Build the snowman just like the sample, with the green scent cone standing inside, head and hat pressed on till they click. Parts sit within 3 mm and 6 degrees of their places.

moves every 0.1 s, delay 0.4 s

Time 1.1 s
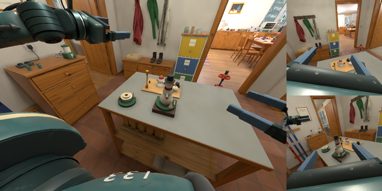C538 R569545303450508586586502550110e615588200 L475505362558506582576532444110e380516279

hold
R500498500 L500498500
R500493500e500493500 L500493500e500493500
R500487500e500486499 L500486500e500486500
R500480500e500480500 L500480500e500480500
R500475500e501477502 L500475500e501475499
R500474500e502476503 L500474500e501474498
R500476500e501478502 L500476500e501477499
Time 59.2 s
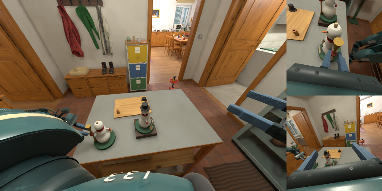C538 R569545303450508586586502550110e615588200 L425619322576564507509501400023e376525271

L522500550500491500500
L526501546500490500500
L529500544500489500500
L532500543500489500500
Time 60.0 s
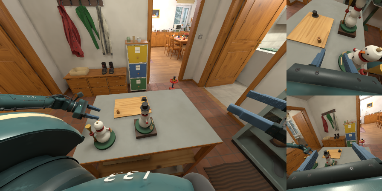C538 R569545303450508586586502550110e615588200 L431617354574564521526501404056e378535285

L535500540500487500500
L535501540500487500500
L536503539500488500500e523515529
L537506537500488501500
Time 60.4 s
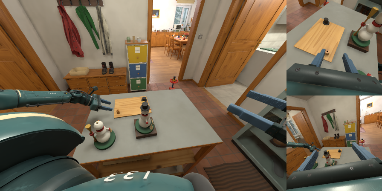C538 R569545303450508586586502550110e615588200 L445617372570563533542500409056e382542295

L537508535501488501500
L538512532500488500500
L538515530500489500500
L539518527500490500500
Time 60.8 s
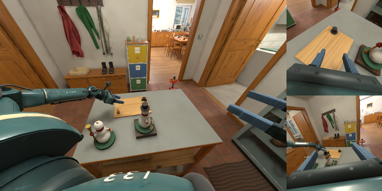C538 R569545303450508586586502550110e615588200 L460618389563564544558499418056e390551306

L540520525500490501500
L538522523500490501500
L536524520500491500500
L528522515500492500500
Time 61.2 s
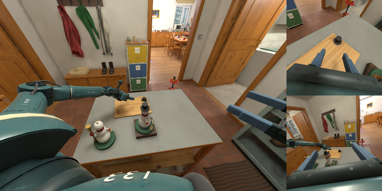C538 R569546303450508586586502550110e615588200 L477622403555563554570499429056e405554320

L520516510500494501500
L509509505
L502503502
hold
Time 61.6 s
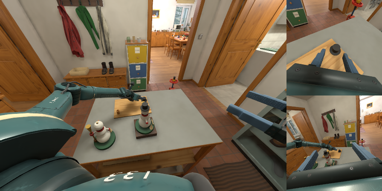C538 R569546303450508586586502550110e615588200 L494631412548563561579499439056e424562328

hold
hold
hold
hold
